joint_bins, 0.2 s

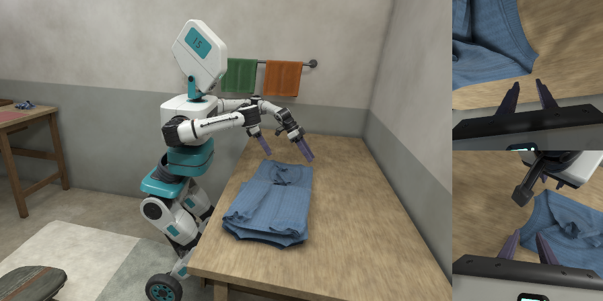R joints 105 -13 -96 95 -109 89 -80, 418 146 862, 56 3 -82, 16 -99 7, 45. L joints 90 38 -88 98 -118 62 -126, 633 116 863, 61 -21 -76, 24 97 -7, 45. Torso joints 226. Base. Camera 465 -1271 1432, -18 91 -38, 98 21 3

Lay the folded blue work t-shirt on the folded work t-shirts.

124 125 122 125 124 124 131 90 123 129 126 128 123 123 129 90 128 128 128 128
